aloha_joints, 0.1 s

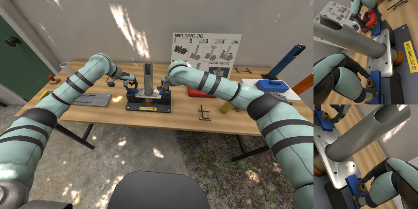R joints 77 32 -62 90 72 -85 75, 568 1 925, -1 -1 -100, 93 38 -1, 15, tips 13 20 104, 13 59 105, 5 37 62. L joints 54 49 -32 90 99 -84 7, 570 184 928, 0 1 -100, -59 81 1, 15, tips 13 -20 105, 13 -59 106, 5 -36 62. Torso joints 235. Base. Head 5 45. Camera 144 8 1352, 61 6 -79, 8 -100 -1
[0.950, 0.851, -0.551, 1.573, 1.725, -1.468, 0.130, 0.18, 0.013, -0.020, 0.105, 0.013, -0.059, 0.106, 0.005, -0.036, 0.062, 1.341, 0.566, -1.080, 1.574, 1.253, -1.478, 1.312, 0.19, 0.013, 0.020, 0.104, 0.013, 0.059, 0.105, 0.005, 0.037, 0.062, 0.235, 0.000, 0.000, 0.000, 0.080, 0.780]

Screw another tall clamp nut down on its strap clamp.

[0.924, 0.876, -0.605, 1.750, 1.371, -1.473, 0.791, 0.15, 0.013, -0.023, 0.105, 0.013, -0.055, 0.106, 0.005, -0.036, 0.062, 1.311, 0.600, -1.017, 1.478, 1.490, -1.240, 0.570, 0.15, 0.013, 0.023, 0.104, 0.013, 0.057, 0.105, 0.005, 0.036, 0.062, 0.235, 0.000, 0.000, 0.000, 0.078, 0.783]
